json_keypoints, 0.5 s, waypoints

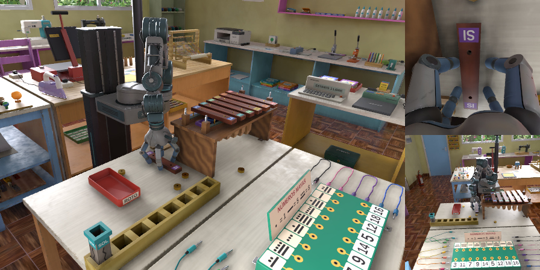R 436 -148 22, 0 11 -99, -72 -69 -8, 76, tips 0 -48 157, 47 0 157, 0 48 157, -47 0 157. Base. Camera 1201 -846 642, -56 71 -44, 77 63 5
{"arm": {"points": [436.3, -161.0, 141.0, 470.8, -114.7, 25.3, 401.4, -180.8, 18.1], "thumb": [0.0, -47.6, 157.2], "index": [47.4, 0.0, 157.3], "middle": [0.0, 47.6, 157.0], "ring": [-47.3, 0.0, 157.0]}, "base": [0.0, 0.0, 0.000]}

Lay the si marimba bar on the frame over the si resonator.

{"arm": {"points": [436.7, -164.9, 137.9, 471.0, -131.2, 17.9, 401.6, -197.8, 17.9], "thumb": [0.0, -47.2, 157.2], "index": [47.6, 0.0, 157.3], "middle": [0.0, 47.8, 157.0], "ring": [-47.5, 0.0, 157.0]}, "base": [-0.1, 0.0, 0.000]}
